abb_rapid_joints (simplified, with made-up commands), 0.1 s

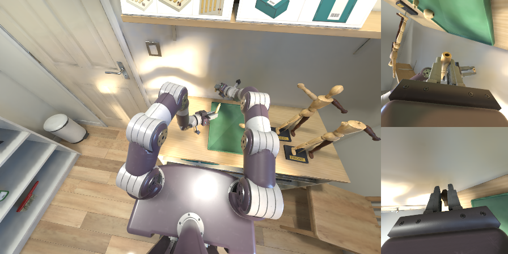R joints -1 71 2 61 -68 -31 -80, 759 -75 158, 74 48 -46, 3 -72 -69, 19. L joints -14 45 36 94 -39 -72 20, 520 -67 147, 59 -77 -24, 72 64 -27, 19. Torso joints 761. Base. Camera 12 10 802, 51 8 -86, 15 -99 0
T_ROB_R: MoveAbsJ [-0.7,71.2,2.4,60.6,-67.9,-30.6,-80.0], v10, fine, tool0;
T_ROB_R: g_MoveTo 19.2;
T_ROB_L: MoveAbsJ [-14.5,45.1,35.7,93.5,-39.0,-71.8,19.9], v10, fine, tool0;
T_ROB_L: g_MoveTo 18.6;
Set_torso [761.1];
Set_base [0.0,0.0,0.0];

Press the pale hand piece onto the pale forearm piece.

T_ROB_R: MoveAbsJ [0.6,72.0,-0.6,60.9,-81.8,-45.9,-65.2], v300, fine, tool0;
T_ROB_R: g_MoveTo 0.0;
T_ROB_L: MoveAbsJ [-12.3,46.1,35.6,95.0,-40.1,-78.5,39.1], v100, fine, tool0;
T_ROB_L: g_MoveTo 0.3;
Set_base [0.0,-0.1,0.0];
